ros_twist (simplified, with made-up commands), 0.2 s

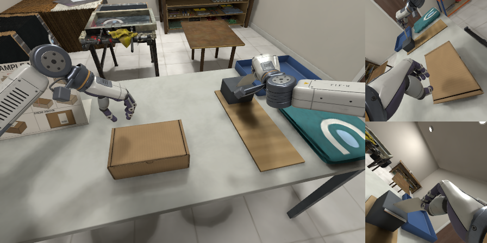R 661 -412 196, 63 -37 -69, 74 1 67, 0, tips 15 40 124, 22 49 125, 5 51 125, -12 47 121, -27 49 110. L 556 88 165, 0 0 -100, -15 99 0, 26, tips 15 -26 124, 21 -67 125, 4 -68 125, -12 -68 122, -27 -70 109. Base. Head -12 46. Camera 129 -17 553, 68 -14 -72, -21 -98 0

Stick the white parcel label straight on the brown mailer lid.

right_twist: {linear: {x: -0.012, y: 0.018, z: 0.001}, angular: {x: 0.00, y: 0.00, z: 0.00}}
right_gripper: {position: 0.000}
right_thumb: {thumb_x: 0.000, thumb_y: 0.000, thumb_z: 0.000}
right_index: {index_x: 0.000, index_y: 0.000, index_z: 0.000}
right_middle: {middle_x: 0.000, middle_y: 0.000, middle_z: 0.000}
right_ring: {ring_x: 0.000, ring_y: 0.000, ring_z: 0.000}
right_little: {little_x: 0.000, little_y: 0.000, little_z: 0.000}
left_twist: {linear: {x: 0.000, y: 0.000, z: 0.000}, angular: {x: 0.00, y: 0.00, z: 0.00}}
left_gripper: {position: 0.026}
left_thumb: {thumb_x: 0.000, thumb_y: 0.000, thumb_z: 0.000}
left_index: {index_x: 0.000, index_y: 0.000, index_z: 0.000}
left_middle: {middle_x: 0.000, middle_y: 0.000, middle_z: 0.000}
left_ring: {ring_x: 0.000, ring_y: 0.000, ring_z: 0.000}
left_little: {little_x: 0.000, little_y: 0.000, little_z: 0.000}
cmd_vel: {linear: {x: 0.000, y: 0.000}, angular: {z: 0.00}}
head: {pan: 0.00, tilt: 0.00}
